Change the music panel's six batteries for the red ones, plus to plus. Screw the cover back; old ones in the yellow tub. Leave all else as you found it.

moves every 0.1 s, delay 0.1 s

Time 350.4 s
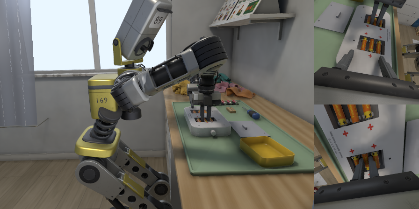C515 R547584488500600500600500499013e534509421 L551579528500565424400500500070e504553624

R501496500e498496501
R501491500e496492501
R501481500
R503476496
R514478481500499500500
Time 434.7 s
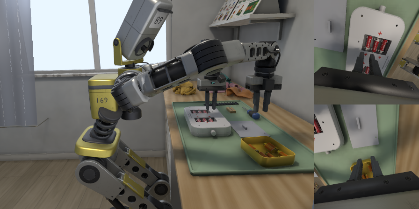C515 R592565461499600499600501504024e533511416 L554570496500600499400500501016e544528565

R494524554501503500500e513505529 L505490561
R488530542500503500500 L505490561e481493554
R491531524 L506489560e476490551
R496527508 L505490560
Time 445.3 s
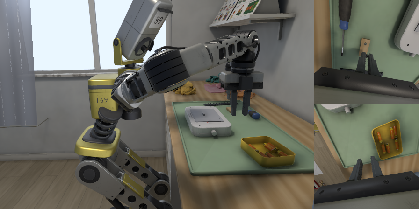C515 R559556425500600500600500499024e502515383 L591574545500600500400500501008e537531591

L468500440
L467500440
L467500440
L468500440e507494461
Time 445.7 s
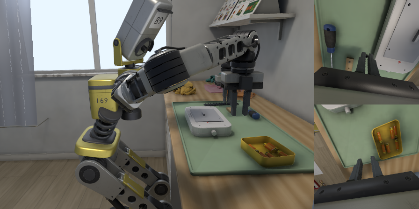C515 R559556425500600500600500499024e502515384 L578573519500600501400500501008e541528580

L469501442e505493458
L471501446
L478506460
L486510475
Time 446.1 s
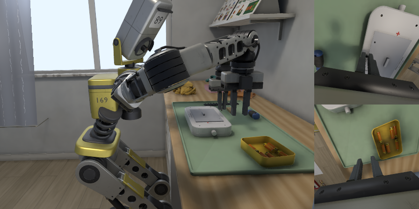C515 R559556425500600500600500499024e502515384 L565573494500600501400500501008e544526562

L494508489
hold
hold
hold
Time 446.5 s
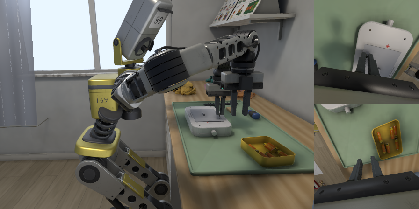C515 R559556425500600500600500499024e502515384 L562576487500600500400500501008e545527556

hold
L501503502
L502506504
L502506503
L501505501
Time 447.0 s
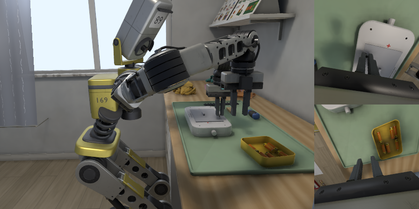C515 R559556425500600500600500499024e502515383 L562577488500600500400500501008e545528557

L500505500
L500505500
L500503500
hold
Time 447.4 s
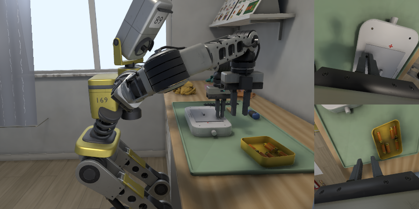C515 R559556425500600500600500499024e502515383 L563579488500600500400500501008e545530558

hold
L500500500500501500510
L500500500500501500509
L500500500500500500500
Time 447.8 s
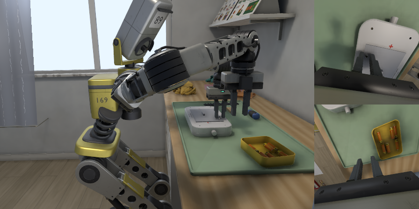C515 R559556425500600500600500499024e502515383 L563579488500600500400500501017e545530558

hold
L500498501
L501489502
L505480506
L515482523
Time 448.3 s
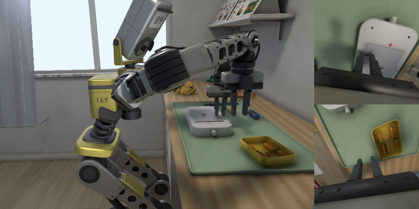C515 R559556425500600500600500499024e502515383 L563575489500600500400500501017e545528558

L526489541e498495532
L532496551e496498539
L533499554e495502538
L534500555e494504535
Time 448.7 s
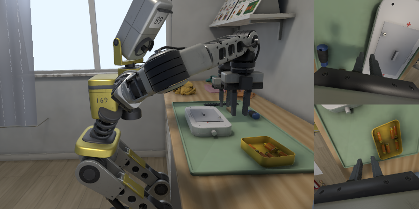C515 R559556425500600500600500499024e502515384 L574572507500600500400500501017e543526569

L534500555e494504530
L534501554e493504526
L533502552e494503520
L527511544
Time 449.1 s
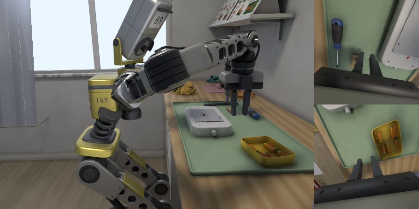C515 R559556425500600500600500499024e502515383 L589572534500600500400500501017e540529585

L520521533
L511526517
L504524505
L500515499
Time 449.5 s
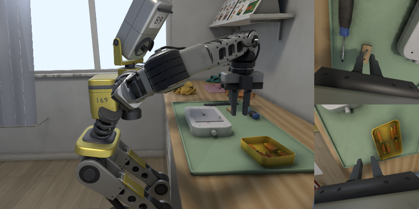C515 R559556425500600500600500499024e502515384 L594581543500600500400500501017e539533588

hold
hold
hold
hold
L500506500
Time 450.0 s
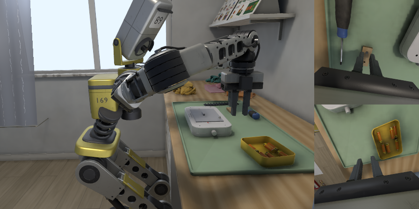C515 R559556425500600500600500499024e502515384 L594584543500600500400500501017e539535588

L499512500
L499514501
L500510500
hold
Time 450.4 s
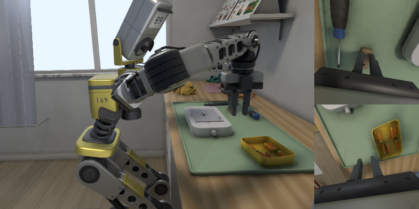C515 R559556425500600500600500499024e502515384 L594588543500600500400500501017e539537589

L500502500500500500483
hold
hold
L500500500
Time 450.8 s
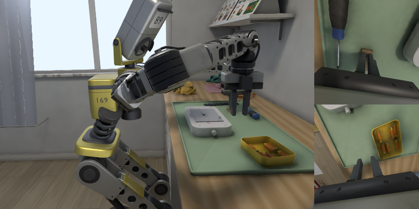C515 R559556425500600500600500499024e502515384 L594589543500600500400500501008e539537589

hold
L500498500
L500496500
L500492500
L500489500
L500480500
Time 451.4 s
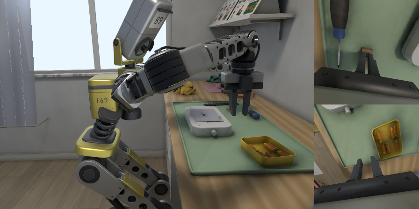C515 R559556425500600500600500499024e502515384 L594587543500600500400500501008e539536589

L498472498e499484498
L487470489
L474474479
L460484468
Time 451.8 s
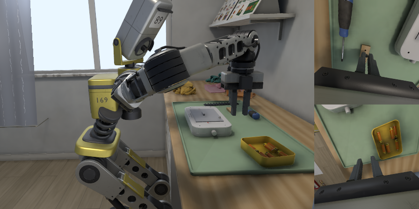C515 R559555425500600500600500499024e502515384 L592577541500600500400500501008e538531588

L451495462
L449500460e502496493
L452501462e503494489
L463506471e504498488
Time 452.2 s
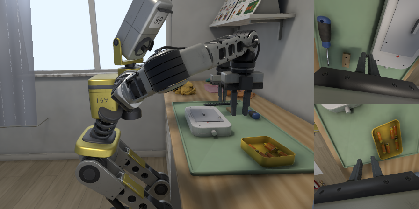C515 R559556425500600500600500499024e502515383 L573572525501600500400501501008e538528587

L477511482e503502493
L490509492
hold
hold
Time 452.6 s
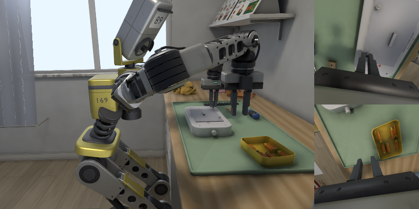C515 R559555425500600500600500499024e502515384 L562575516500600500400500501008e540528584

L500500500
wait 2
L501503502
L501506503
L501507503
